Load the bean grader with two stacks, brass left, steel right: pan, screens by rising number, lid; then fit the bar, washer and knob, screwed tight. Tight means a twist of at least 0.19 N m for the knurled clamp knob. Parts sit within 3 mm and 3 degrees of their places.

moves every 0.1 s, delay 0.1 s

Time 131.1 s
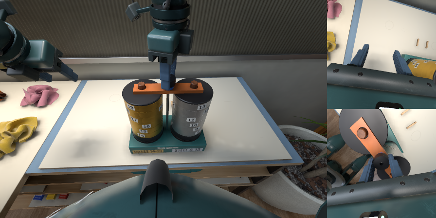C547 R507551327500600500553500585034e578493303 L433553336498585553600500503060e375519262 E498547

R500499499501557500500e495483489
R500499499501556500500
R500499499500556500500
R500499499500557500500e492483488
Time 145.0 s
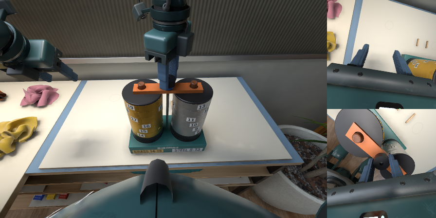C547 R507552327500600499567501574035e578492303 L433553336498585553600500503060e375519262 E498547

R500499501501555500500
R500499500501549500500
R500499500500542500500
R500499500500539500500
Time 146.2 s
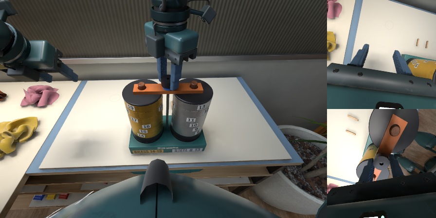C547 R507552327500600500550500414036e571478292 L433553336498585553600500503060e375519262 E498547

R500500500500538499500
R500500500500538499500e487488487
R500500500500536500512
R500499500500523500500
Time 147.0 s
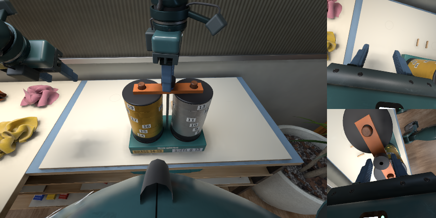C547 R507551327500600500483500401046e566473287 L433553336498585553600500503060e375519262 E498547

hold
R500492500500500500514
R501483500
R503475499
R508473498
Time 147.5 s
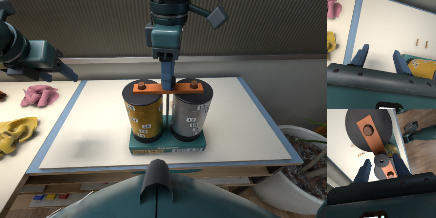C547 R507547327500600500483500401060e567471285 L433553336498585553600500503060e375519262 E498547

R521480495
R533490492
R543496489
R548498488e549508488
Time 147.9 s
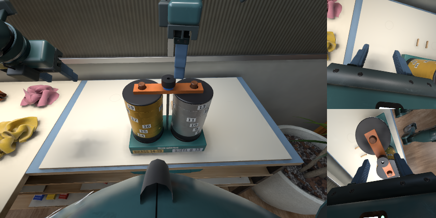C547 R518539324500600500483500401060e579470278 L433553336498585553600500503060e375519262 E498547

R548498488e555519493
R545499490e551523494
R534499492e538520495
R523499494e524513495
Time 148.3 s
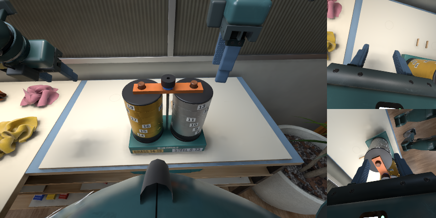C547 R538538319499600500483500401060e601478275 L433553336498585553600500503060e375519262 E498547

R511500497
hold
R500500500
hold
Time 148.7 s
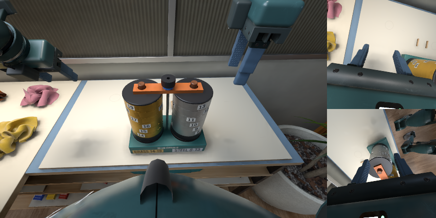C547 R542538318500600499483499401060e603479274 L433553336498585553600500503060e375519262 E498547

hold
hold
hold
hold
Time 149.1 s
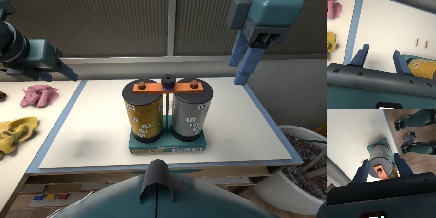C547 R542538318500600499483499401060e603479274 L433553336498585553600500503060e375519262 E498547

hold
hold
hold
hold
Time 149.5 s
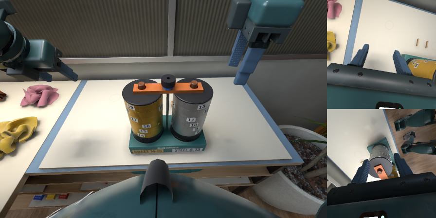C547 R542538318500600499483499401060e603479274 L433553336498585553600500503060e375519262 E498547

done
